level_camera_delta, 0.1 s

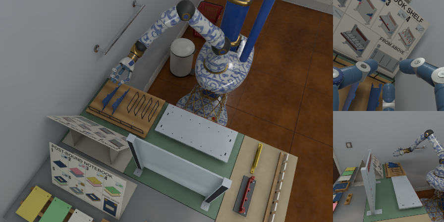R -276 1045 761, -54 30 -79, -84 -14 53, 33, tips 0 -25 147, 21 13 147, -21 13 147. Base. Camera 1264, 0 88 48, 100 -1 0

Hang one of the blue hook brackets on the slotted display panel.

R510521510502493489499i500499500m500500500 B500500500
